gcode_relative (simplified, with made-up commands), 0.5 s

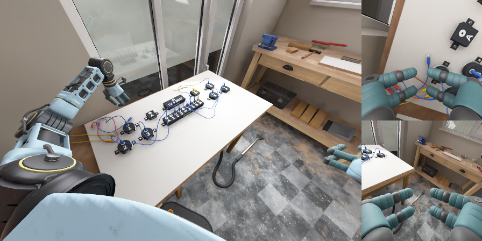R 491 -395 233, 93 0 -36, 11 -96 27, 25, tips 19 -21 109, 19 21 109, -19 21 109, -19 -21 109. L 459 532 128, 0 0 -100, -8 -100 0, 15, tips 19 15 109, 19 -15 109, -19 -16 109, -19 16 109. Base. Head 22 50. Camera 121 27 590, 60 25 -76, 38 -92 0

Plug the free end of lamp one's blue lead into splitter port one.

T2 G91 G1 X9.7 Y34.7 Z-39.1 A-0.1 B0.0 C35.1 S14.4
